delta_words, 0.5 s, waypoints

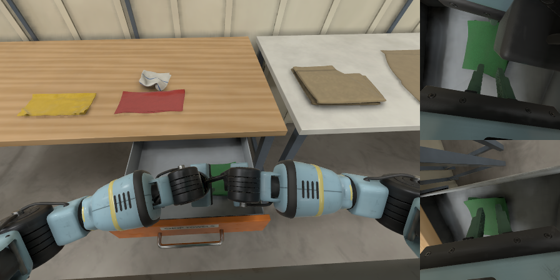R 93 566 285, 9 88 46, 6 45 -89, 22. L 2 565 283, 27 85 45, 6 45 -89, 25. Base. Head -3 50. Camera 1323, 0 77 64, 100 0 0

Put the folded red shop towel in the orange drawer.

R up 85 away 17 tipnear 6 ccw 7 tipright 3 open 8 L left 2 up 85 away 4 tipnear 5 ccw 7 tipright 3 open 3 B500500500 E500500
